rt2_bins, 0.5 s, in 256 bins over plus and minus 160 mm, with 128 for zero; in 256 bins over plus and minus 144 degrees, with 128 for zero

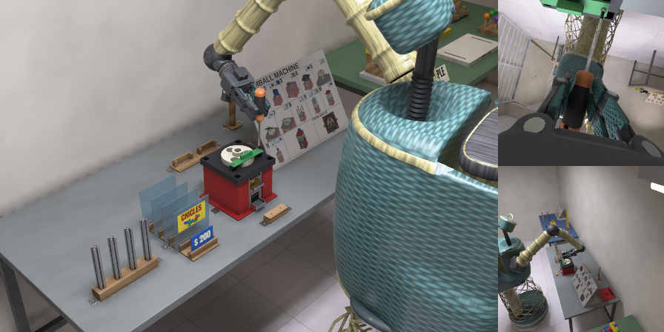R 583 -189 304, -88 31 -37, -33 -94 0, 32. Base. Camera -346 1159 1191, 48 -68 -55, -81 -58 0

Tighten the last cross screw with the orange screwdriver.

0 126 126 128 128 128 103 204 128 128 128
